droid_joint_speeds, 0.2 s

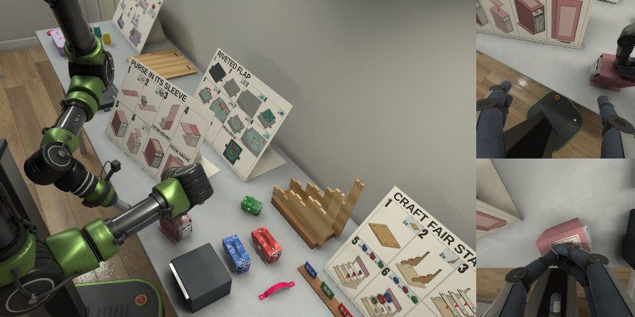R joints -33 -8 102 50 -84 103, 304 60 949, -12 16 -98, 33 -92 -19, 0, tips 0 -4 146, 12 7 145, -12 5 146. L joints -98 -29 119 -43 -92 -139, 167 85 971, 27 47 -84, 73 -67 -13, 126, tips 0 75 146, 12 -74 147, -12 -74 147. Torso joints 807. Base. Camera 325 -553 1725, 17 71 -69, 98 -15 9

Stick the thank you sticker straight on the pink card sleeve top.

[0.03, -0.01, -0.03, 0.04, 0.01, -0.05, 1.00, 0.000, 0.000, 0.000, 0.000, 0.000, 0.000, 0.000, 0.000, 0.000, 0.00, 0.00, 0.00, 0.00, 0.00, 0.00, 0.00, 0.000, 0.000, 0.000, 0.000, 0.000, 0.000, 0.000, 0.000, 0.000, 0.000, 0.000, 0.000, 0.00]
